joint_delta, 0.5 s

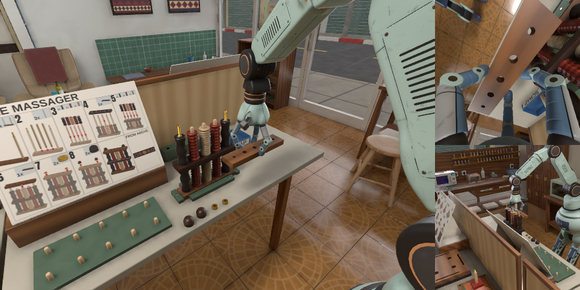R joints 14 19 103 3 50 -15, 453 -115 984, 0 0 -100, 100 -1 0, 55, tips 0 -43 147, 26 17 145, -26 17 145. Torso joints 268. Base. Camera 31 322 1360, 69 -50 -53, -59 -80 -2

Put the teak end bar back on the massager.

R427460360485681585485t500518496i499488498m501488498
